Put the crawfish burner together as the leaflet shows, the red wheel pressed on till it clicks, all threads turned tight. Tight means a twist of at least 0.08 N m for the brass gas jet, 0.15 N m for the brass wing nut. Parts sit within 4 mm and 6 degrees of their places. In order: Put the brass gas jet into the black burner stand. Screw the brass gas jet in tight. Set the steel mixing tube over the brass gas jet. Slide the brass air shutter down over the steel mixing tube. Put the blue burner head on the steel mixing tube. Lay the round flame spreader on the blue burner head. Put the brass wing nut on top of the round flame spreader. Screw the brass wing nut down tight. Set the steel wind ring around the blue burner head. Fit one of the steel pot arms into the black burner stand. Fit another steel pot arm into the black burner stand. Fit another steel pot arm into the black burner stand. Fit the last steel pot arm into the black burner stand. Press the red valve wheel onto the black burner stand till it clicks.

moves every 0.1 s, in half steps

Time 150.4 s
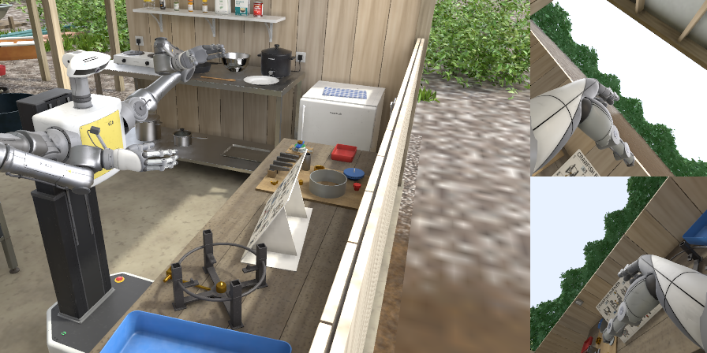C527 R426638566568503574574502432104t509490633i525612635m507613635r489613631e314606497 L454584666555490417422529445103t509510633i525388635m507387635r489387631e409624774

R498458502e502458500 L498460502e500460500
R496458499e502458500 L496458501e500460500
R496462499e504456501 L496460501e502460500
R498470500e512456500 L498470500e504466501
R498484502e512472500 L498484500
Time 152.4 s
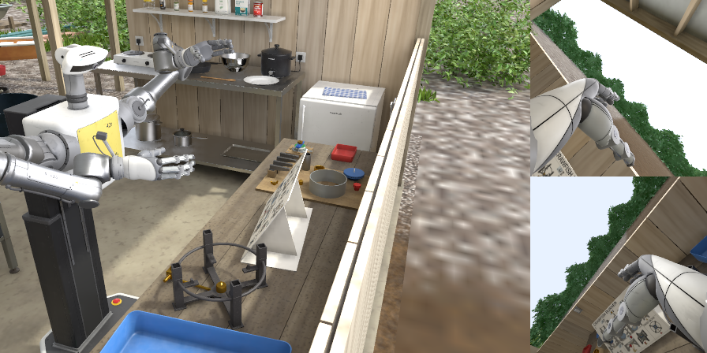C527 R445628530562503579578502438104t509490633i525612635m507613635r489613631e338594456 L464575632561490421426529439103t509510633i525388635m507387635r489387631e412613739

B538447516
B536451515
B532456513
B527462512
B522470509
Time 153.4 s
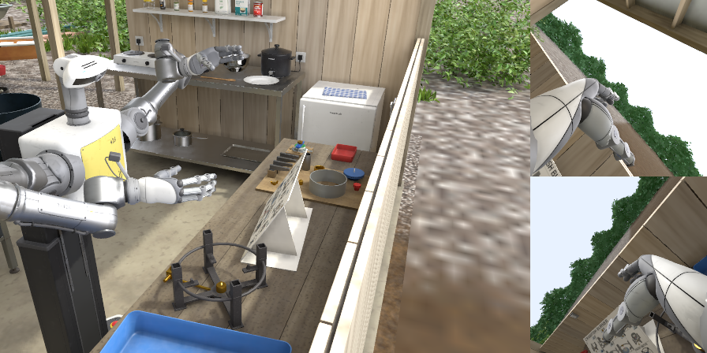C527 R460628504557503582582502443104t509490633i525612635m507613635r489613631e360594419 L474575606566490425430529434103t509510633i525388635m507387635r489387631e416614707

hold
hold
hold
hold
hold
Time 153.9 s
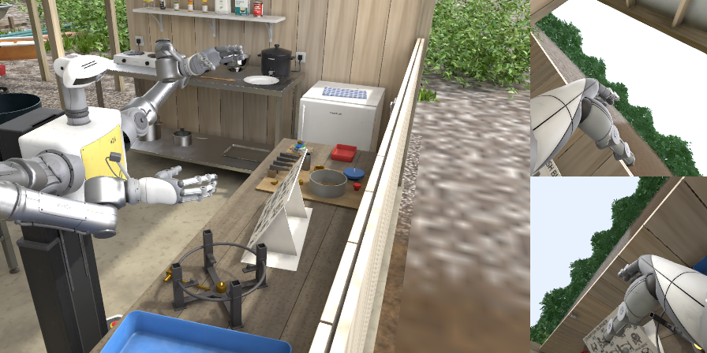C527 R460629504557503582582502443104t509490633i525612635m507613635r489613631e360594420 L474575606566490425430529435103t509510633i525388635m507387635r489387631e416613707

hold
hold
hold
Lr500501500
Lr499519501
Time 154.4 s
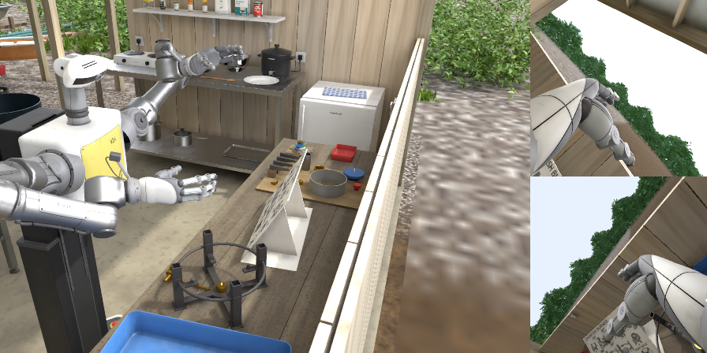C527 R460628504557503582582502443104t509490633i525612635m507613635r489613631e360594420 L474575606566490425430529435103t509510633i525388635m507387635r489388631e416613707

Lr499551488
Li501500500r500566456
Lr501548446
Lr502519458
hold
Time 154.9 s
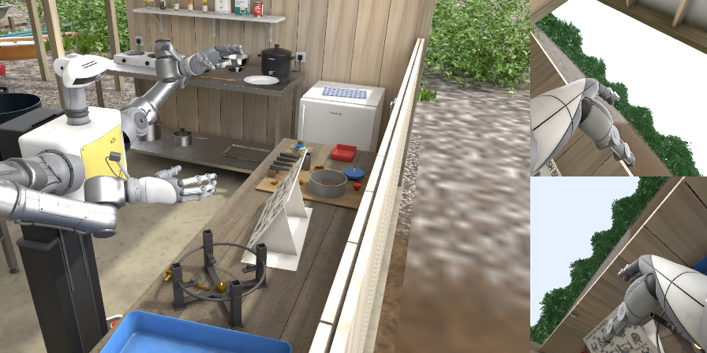C527 R460628504557503582582502443104t509490633i525612635m507613635r489613631e360594420 L474575606566490425430529435103t509510633i526388635m507387635r489457578e416613707

Lr501501493
R496500497 L498500502t500497501i500502501m500501500r500499495
R489512482495498503500 L506516511503498505500t501493501i500506501m500505500
R480526460491496507500 L518534525508496512500t502490501i500509501m500508500
R472540438485496508500 L532554538513496518500t502489500i500509500m500510500r500500499
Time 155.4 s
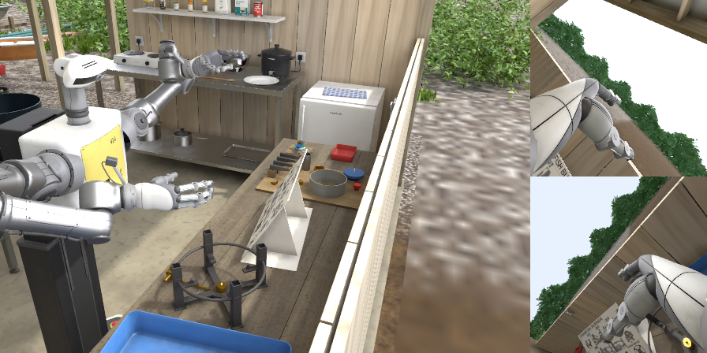C527 R458633498555508583583502444104t509490633i525612635m507613635r489613631e354599417 L477580610567497426430528434089t510501634i525398638m506394635r489456572e418620708

R464550423480494511500 L541568545517496521500t502491499i500503498m500511500
R461556416478492512500 L544574552518494523500t501491500m500511500
R462558414480492513500 L546576552518494525500t501491500i500502498m500511500
R461558416478492510500 L546576552520494526500t502490500i500506500m500511500
R463556419478492510500e421590513 L548576553520494524500t502490500i500509500m500511500e472542507
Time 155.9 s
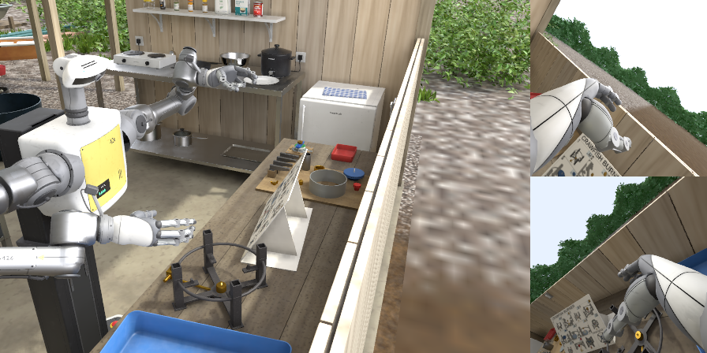C527 R448649476548529583586501449104t509490633i525612635m507613635r489613631e325627414 L490602623568524431427523436063t512487634i525404635m506411635r489457571e418643710

R465556421478494510500e436588518 L548576553518494523500t502490500i500511500m500511500
R467558421480494511500e446574519 L548578553518494525500t502491500i500511500m500511500
R469560430480494511500e464570518 L548576553520494526500t501493500i500511500m500505500
R472558438482494509500e475568518 L548576553520494526500t500498500i500510500m500504500
R479550454487496506500e483554515 L548574553520496524500t500498500i500505500
